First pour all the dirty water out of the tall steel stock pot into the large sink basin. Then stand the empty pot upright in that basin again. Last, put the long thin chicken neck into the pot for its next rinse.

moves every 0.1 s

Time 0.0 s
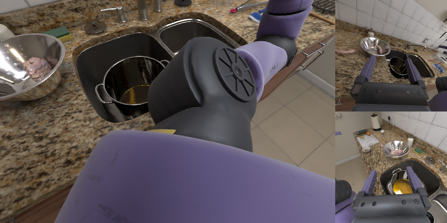C561 R497510324404529495493494600068e552548309 L430514244472507596592474529068e443548157 E423560

R501499498 L501499499
E510495
L501500498 E534482
E567465
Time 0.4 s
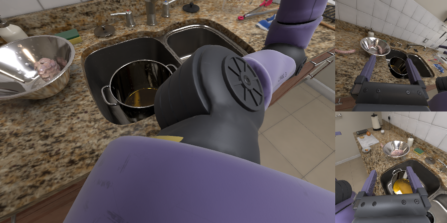C558 R505511323404529503502494600068e558549304 L431515249479507598594474522068e437549161 E428558

E597449
E615440
E617439
E600448
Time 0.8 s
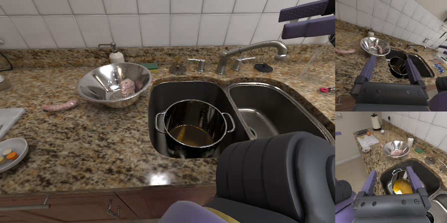C544 R547516307417529547548494588068e585554264 L447520275527507596593474475068e411554195 E456543

E569464
hold
hold
hold
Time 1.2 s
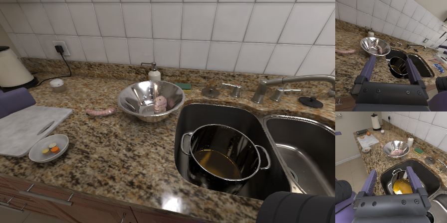C539 R560518296427529561563494578068e590556248 L456522283544507590588474459068e407556210 E466538

hold
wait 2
R499502500
R493514505498500498500
R487528511495501495500
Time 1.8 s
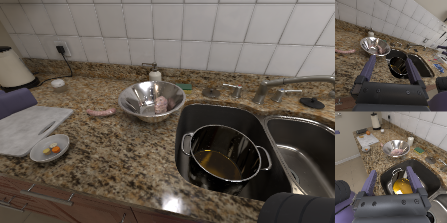C538 R559521297427531561563494578068e589558247 L456523283544507589587474459068e406556210 E466538

R484534513492502491500
R483535513489502488500
R484536511488502488500
R484536510488502488493
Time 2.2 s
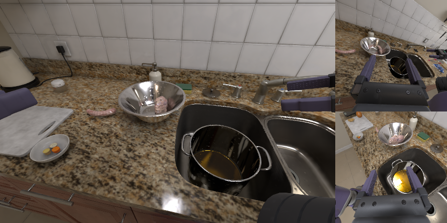C538 R552537304435551557564496577068e589558245 L456523283544507589587474459068e407556210 E466538

R484536509488502487500e503491505
R484535508488503487486e503489510
R484535508488503487500
R485535507487502488493
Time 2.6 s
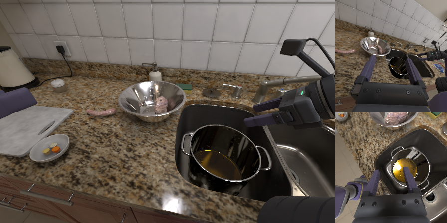C538 R545551308447570549566498575054e591553248 L456522283544507589587474459068e407556210 E466538

R486535506487502488500
R486535505488502487493
R487536504488502487500
R488536503488503488495
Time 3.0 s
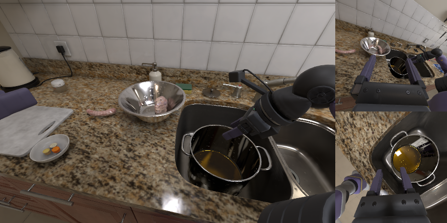C538 R539570312465588532568500573040e591545258 L456522283544507589587474459068e407556210 E466538

R489536502488503488500
R490536501488502487500
R491537501488502487500
R493538500489502488500
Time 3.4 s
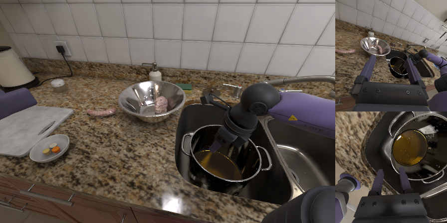C538 R535584313482597517571501571035e587541273 L456522283544507589587474459068e407556210 E466538

R495539499489502488500
R496540498490502489500
R497537498494502493500
R499531498497501497500
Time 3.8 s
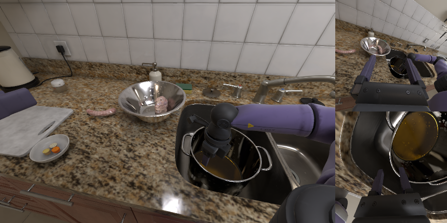C538 R532605313499600501573500568035e580542286 L456522283544507589587474459068e407556209 E466538

R500518498
R500505499
hold
hold
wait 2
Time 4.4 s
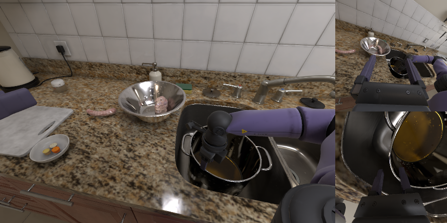C538 R532609313500600500573500568035e579543288 L456522283544507589587474459068e407556210 E466538

R499498498
hold
hold
hold
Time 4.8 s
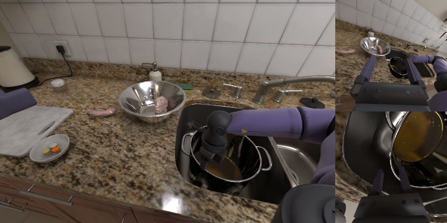C538 R532609313500600500573500568035e579543288 L456522283544507589587474459068e407556210 E466538

R500516498
R500532498
R500535498
R500533498
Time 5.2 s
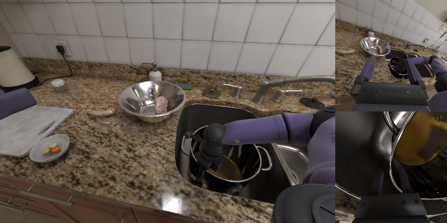C538 R532622313500600500573500568035e576545291 L456522283544507589587474459068e407556210 E466538

R501530498e487507512
R501526498
R500514499
hold
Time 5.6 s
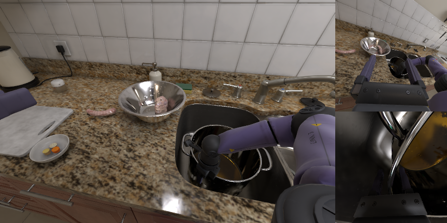C538 R532632312500600500573500568035e572548294 L457522282544507589587474459068e407556210 E466538

R500499499
R500499499500501500465
hold
hold
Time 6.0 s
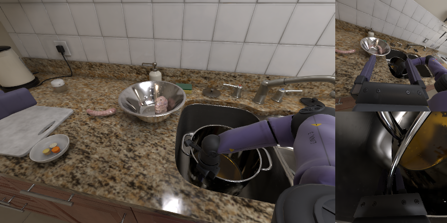C538 R532632313500600500574500568010e571548294 L457522282544507589587474459068e407556210 E466538

hold
hold
hold
hold
